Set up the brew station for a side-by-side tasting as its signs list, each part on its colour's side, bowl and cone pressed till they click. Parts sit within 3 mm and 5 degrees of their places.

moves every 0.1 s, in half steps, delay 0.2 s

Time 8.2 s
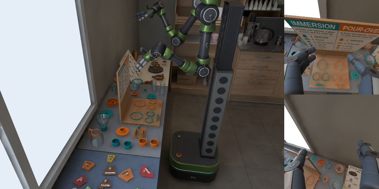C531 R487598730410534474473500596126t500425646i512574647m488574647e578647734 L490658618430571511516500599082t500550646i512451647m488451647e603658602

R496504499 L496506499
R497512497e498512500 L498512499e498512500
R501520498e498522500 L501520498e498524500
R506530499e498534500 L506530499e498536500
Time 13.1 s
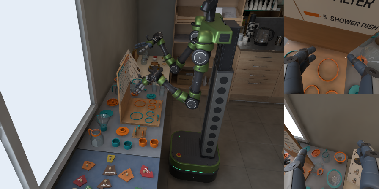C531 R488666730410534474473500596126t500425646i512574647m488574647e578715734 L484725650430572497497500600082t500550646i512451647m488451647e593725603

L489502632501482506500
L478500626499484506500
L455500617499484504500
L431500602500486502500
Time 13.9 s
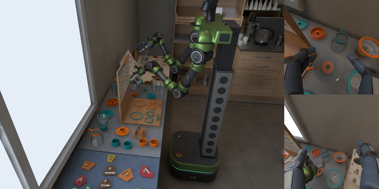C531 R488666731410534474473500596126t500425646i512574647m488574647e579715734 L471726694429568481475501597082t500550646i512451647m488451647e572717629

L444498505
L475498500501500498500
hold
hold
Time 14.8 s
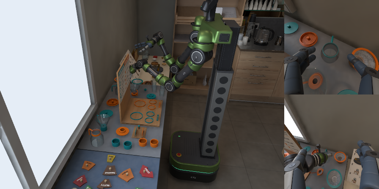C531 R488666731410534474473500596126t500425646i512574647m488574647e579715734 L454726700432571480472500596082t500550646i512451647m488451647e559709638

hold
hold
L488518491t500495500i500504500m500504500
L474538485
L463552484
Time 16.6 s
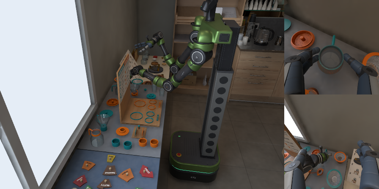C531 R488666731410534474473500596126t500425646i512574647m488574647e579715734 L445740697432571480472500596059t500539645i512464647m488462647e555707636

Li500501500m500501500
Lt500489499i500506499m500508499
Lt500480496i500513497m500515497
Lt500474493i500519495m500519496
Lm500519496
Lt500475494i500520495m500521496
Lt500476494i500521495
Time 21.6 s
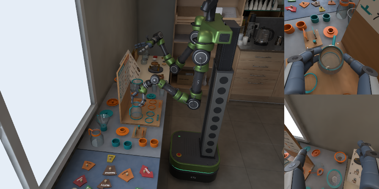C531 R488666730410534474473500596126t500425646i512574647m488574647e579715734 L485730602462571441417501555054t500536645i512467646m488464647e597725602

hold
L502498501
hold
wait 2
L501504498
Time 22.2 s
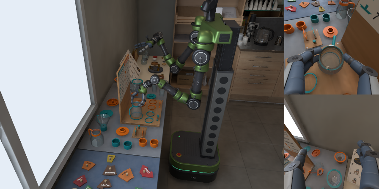C531 R488666730410534474473500596126t500425646i512574647m488574647e579715734 L485730602462571441417501556054t500536645i512467646m488464647e597725602

L501510498502500500500
L501516498
L501518498
L501518498
L504516499
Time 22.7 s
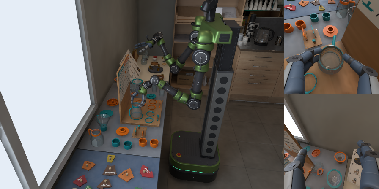C531 R488666730410534474473500596126t500425646i512574647m488574647e579715734 L485732602462572442417501556054t500536645i512467646m488464647e597725602

L504510499
L502504500
hold
hold
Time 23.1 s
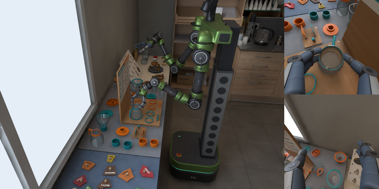C531 R488666730410534474473500596126t500425646i512574647m488574647e579715734 L485735602462572442417501556054t500536645i512467646m488464647e599725601

L502500500t500488498i500511498m500511498
Lt500499500i500501500m500501500
Lt500501500i500499500m500499500
Lt500502500i500497500m500497500
Lt500503500i500496500m500496500
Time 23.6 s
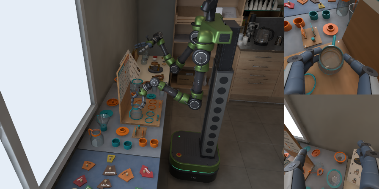C531 R488666730410534474473500596126t500425646i512574647m488574647e579715734 L485735602462572442417501556056t500538645i512466647m488463647e599725601

Lt500507500i500490500m500493500
Lt500507500m500495500
Lt500504500i500494500
hold
hold
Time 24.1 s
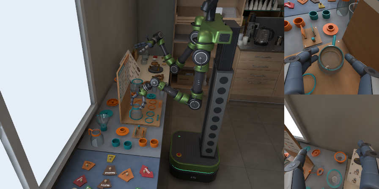C531 R488666730410534474473500596126t500425646i512574647m488574647e579715734 L485735602462572442417501556069t500544645i512458647m488457647e599725601

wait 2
L508480508
L515462519
L518452527503504497500
L522454532507508494500t500495501i500504500m500504500
L525470546514516491500t500494501i500505500m500505500
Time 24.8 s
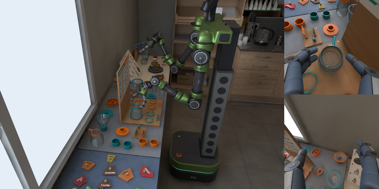C531 R488666730410534474473500596126t500425646i512574647m488574647e579715734 L486732603462572442417501556072t500545645i512456647m488456647e598725601

L531488565521522485500i500505500m500505500
L536508584524526480500t500495500i500505500m500505500
L539520598524528480500i500503500m500503500
L541530606522528479500t500489498i500509499m500509499
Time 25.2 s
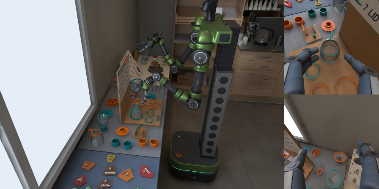C531 R488666730410534474473500596126t500425646i512574647m488574647e579715734 L490727611461578451422501563063t500540646i512460647m488460647e597725602

L541534607520526479500t500495500i500504500m500504500
L541536607520526479500t500501500i500500501m500500501
L541536607519526477500i500497500m500497500
L541534607519526475500m500498500
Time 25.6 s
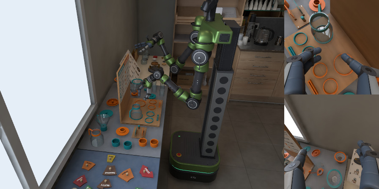C531 R488666730410534474473500596126t500425646i512574647m488574647e579715734 L498732630465588468434501575048t500532645i512467646m488467646e596725602

L541532607517526476500
L541532607516526474500
L542530609516528474500
L539530608516528472500
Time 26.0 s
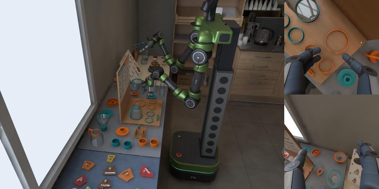C531 R488666730410534474473500596126t500425646i512574647m488574647e579715734 L505738651475595483447501585055t500537645i512464646m488464647e593725604

L538526604516528472500
L534524593512526473500
L528518576509520477500
L517510545507512486500
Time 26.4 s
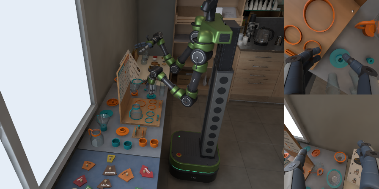C531 R488666730410534474473500596126t500425646i512574647m488574647e579715734 L513744671490599495463501593055t500537645i512464646m488464647e587724609

hold
L505500503
hold
hold
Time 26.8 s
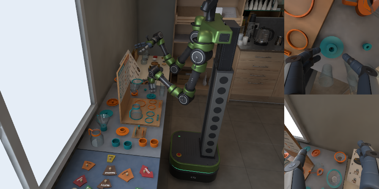C531 R488666731410534474473500596126t500425646i512574647m488574647e579715734 L517747681500600499472501596055t500537645i512464646m488464647e583723613

L501516498500502500500t500496500i500504500m500504500
L504532499t500495500i500505500m500505500
L504546499
L504548499500502502500i500502500m500502500
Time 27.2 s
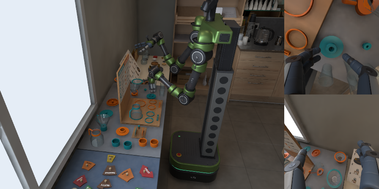C531 R488666730410534474473500596126t500425646i512574647m488574647e579715734 L517747681500600500472500596054t500536645i512464646m488465647e584723613

L504544499t500493499i500505499m500505499
L502536500t500498500i500502500m500502500
L501522498t500501500i500501500m500501500
Lm500499501
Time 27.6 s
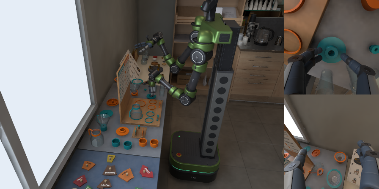C531 R488666730410534474473500596126t500425646i512574647m488574647e579715734 L517756681500600500473500596045t500531645i512469646m488469646e586724611

Lt500497500i500503500m500503500
Li500504500m500504500
hold
Lt500496500i500504500m500504500
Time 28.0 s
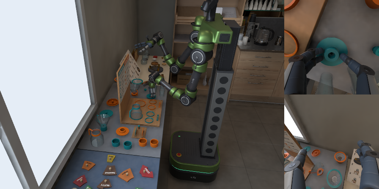C531 R488666730410534474473500596126t500425646i512574647m488574647e579715734 L517758681500600500473500596041t500529645i512471646m488472646e586724611

Lt500496501i500504501m500504501
hold
Lt500501500i500499500m500504500
Lm500505500
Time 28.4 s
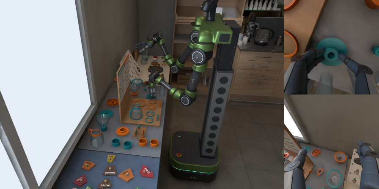C531 R488666730410534474473500596126t500425646i512574647m488574647e579715734 L517758681499600500473500596034t500526646i512474647m488475647e586724611

Lm500506500
hold
Lt500498500i500501500m500501500
Lt500492498i500505499m500503499
Lt500487497i500509498m500506498
Lt500486496i500510498m500509497
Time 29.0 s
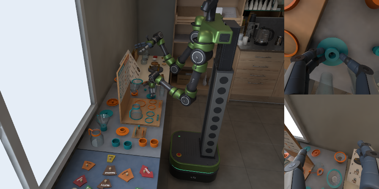C531 R488666730410534474473500596126t500425646i512574647m488574647e579715734 L517758681500600500473500596034t500528645i512474646m488479647e586724611

Lm500510497
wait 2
L499478488500496500500
L496450472500492500500
L485428444500486500500
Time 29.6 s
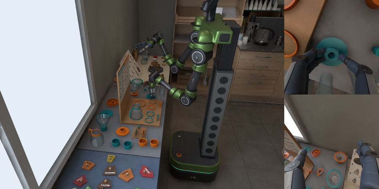C531 R488666730410534474473500596126t500425646i512574647m488574647e579715734 L517758681500600500473500596031t500525645i512476646m488479646e586724611

L476424415500482500500
L468428397500476500500
L465432391500474500500
L458436391500472500500
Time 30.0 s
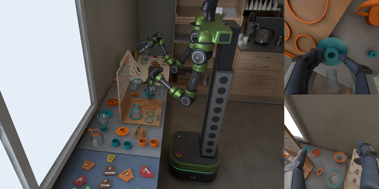C531 R488666731410534474473500596126t500425646i512574647m488574647e578715734 L514746670500600500464500593031t500525645i512476646m488479646e586724610

L454436391500470500500
L452438390498470500500
L452440390498470500500
L450444388498470500500
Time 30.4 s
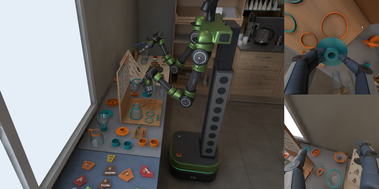C531 R488666730410534474473500596126t500425646i512574647m488574647e579715734 L506735651500600501448499586031t500525645i512476646m488479646e584724607

L449448387500470500500
L451456384500472500500
L452464382498472500500
L454474379498474500500
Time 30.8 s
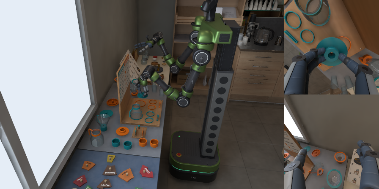C531 R488666730410534474473500596126t500425646i512574647m488574647e579715734 L496725631500600501433499575031t500525645i512476646m488479646e577723606

L454484381498474500500
L464506399498476500500
L474522424498478500500
L488522456
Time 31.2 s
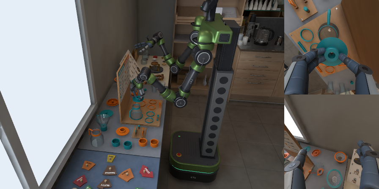C531 R488666730410534474473500596126t500425646i512574647m488574647e579715734 L487721610500600501422499562031t500525645i512476646m488479646e569721601

hold
hold
hold
hold
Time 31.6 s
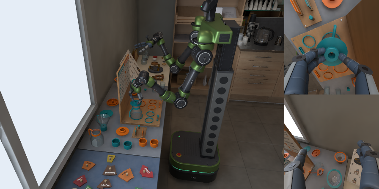C531 R488666730410534474473500596126t500425646i512574647m488574647e579715734 L485724602500600500417500556031t500525645i512476646m488479646e568720598

hold
L505506497501500504500
L507512496503500503500
L507516496503500503500
L504516499
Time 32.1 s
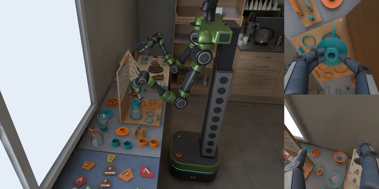C531 R488666730410534474473500596126t500425646i512574647m488574647e579715734 L485725602500600500417500556031t500525645i512476646m488479646e569721598

L502520500i500509497
L502518500
L502512500
hold
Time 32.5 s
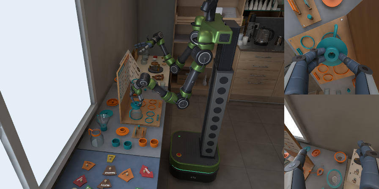C531 R488666730410534474473500596126t500425646i512574647m488574647e579715734 L486728601498600501417497556031t500525645i512476646m488479646e572722598

hold
hold
L502500500t500491498i500506499m500507499
L502496500t500497499i500502499m500503499
L502494500t500501500i500499500m500499500
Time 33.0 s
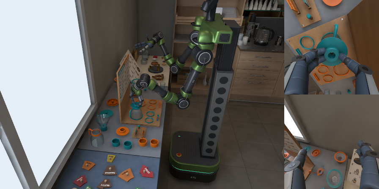C531 R488666730410534474473500596126t500425646i512574647m488574647e579715734 L486729602498600501417498556031t500526645i512477646m488479646e573722598

L502492500t500502500i500498500m500498500
Lt500503500i500497500m500497500
Lt500504500i500496500m500496500
Lt500506500i500493500m500491500
hold
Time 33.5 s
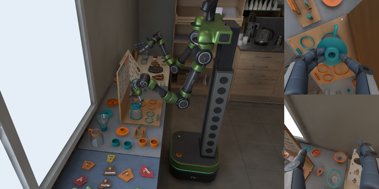C531 R488666730410534474473500596126t500425646i512574647m488574647e579715734 L486729602498600501417498556035t500528645i512475646m488477646e572722598

Lm500494500
L502494500
L501478498499500502500
L500460492495504503500
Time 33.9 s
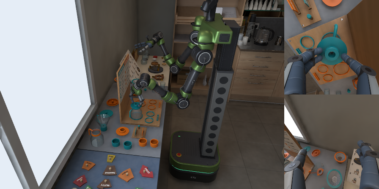C531 R488666730410534474473500596126t500425646i512574647m488574647e579715734 L486728602498600501417498556048t500533645i512468646m488469646e572722598

L495458460488510509500
L486468423480516513500t500505500i500495500m500495500
L475484393477518518500t500513500i500487500m500487500
L468496380477520518500t500516500i500484500m500484500
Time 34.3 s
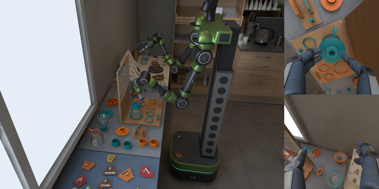C531 R488666730410534474473500596126t500425646i512574647m488574647e579715734 L485723599495600498419497559049t500534645i512468646m488468646e570721598

L459504376479520517500
L450506380479520517500t500506500i500493500
L439508385478520519500
L430508393478520521500
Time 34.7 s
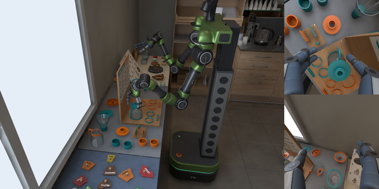C531 R488666730410534474473500596126t500425646i512574647m488574647e579715734 L479722579484598486427498568077t500548645i512454646m488454647e567720593

L420508402477522526500
L410508412478522528500
L398508425478524530500
L391506437478524530500
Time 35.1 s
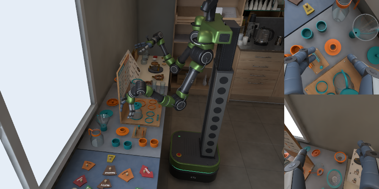C531 R488666730410534474473500596126t500425646i512574647m488574647e579715734 L466723559469592477437498577081t500550645i512451646m488451646e562717586

L385504445479522532500
L385504448481520531500
L402504449484514526500
L425504450488508521500
